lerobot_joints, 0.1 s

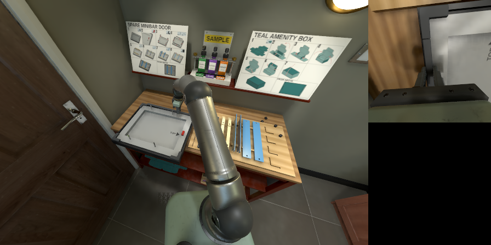R joints -14 53 -4 69 6 57 -60, 682 145 56, 2 3 -100, -93 37 0, 17. Torso joints 469. Base. Camera 10 145 698, 65 -4 -75, -6 -100 0
{"j1.pos": -14.4, "j2.pos": 53.2, "j3.pos": -4.1, "j4.pos": 68.9, "j5.pos": 5.9, "j6.pos": 56.7, "j7.pos": -59.7, "grip.pos": 15, "t1.pos": 469.4, "forward.pos": 0.0, "left.pos": 0.0, "turn_left.pos": 0.0}

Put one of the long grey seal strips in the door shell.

{"j1.pos": -14.7, "j2.pos": 53.7, "j3.pos": -4.3, "j4.pos": 68.1, "j5.pos": 5.6, "j6.pos": 57.6, "j7.pos": -59.3, "grip.pos": 0, "t1.pos": 469.5, "forward.pos": 0.1, "left.pos": 0.0, "turn_left.pos": 0.0}
